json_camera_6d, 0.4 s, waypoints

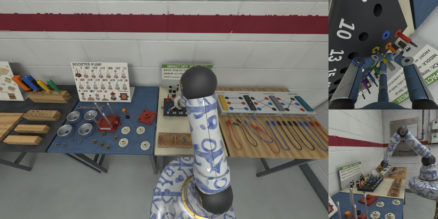R 100 -58 896, -7 -10 99, -8 -99 -10, 9, tips 0 -11 146, 12 7 147, -12 7 146. Base. Camera 727, 0 -63 -78
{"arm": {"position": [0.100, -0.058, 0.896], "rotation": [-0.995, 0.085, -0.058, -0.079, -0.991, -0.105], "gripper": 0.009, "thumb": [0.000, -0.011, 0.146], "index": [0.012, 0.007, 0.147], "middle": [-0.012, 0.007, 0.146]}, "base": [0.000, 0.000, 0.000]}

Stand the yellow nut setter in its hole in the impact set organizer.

{"arm": {"position": [0.101, -0.057, 0.897], "rotation": [-0.995, 0.086, -0.055, -0.075, -0.983, -0.165], "gripper": 0.000, "thumb": [0.000, -0.010, 0.145], "index": [0.006, 0.005, 0.144], "middle": [-0.006, 0.005, 0.144]}, "base": [0.000, 0.000, 0.000]}
